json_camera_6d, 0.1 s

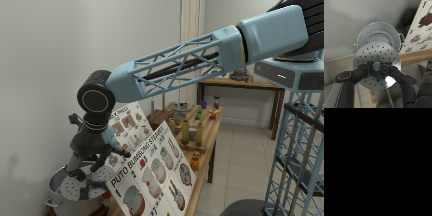R -219 187 602, -28 80 52, 61 -27 75, 18, tips 0 -26 177, 30 126 156, 0 16 173, -30 127 155. Base. Camera 605, -1 -94 -34
{"arm": {"position": [-0.219, 0.187, 0.602], "rotation": [-0.741, -0.529, 0.413, 0.609, -0.270, 0.746], "gripper": 0.018, "thumb": [0.000, -0.026, 0.177], "index": [0.030, 0.126, 0.156], "middle": [0.000, 0.016, 0.173], "ring": [-0.030, 0.127, 0.155]}, "base": [0.000, 0.000, 0.000]}

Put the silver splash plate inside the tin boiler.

{"arm": {"position": [-0.239, 0.182, 0.619], "rotation": [-0.741, -0.530, 0.413, 0.609, -0.270, 0.745], "gripper": 0.003, "thumb": [0.000, -0.013, 0.173], "index": [0.030, 0.126, 0.156], "middle": [0.000, 0.002, 0.167], "ring": [-0.030, 0.127, 0.155]}, "base": [0.000, 0.000, 0.000]}
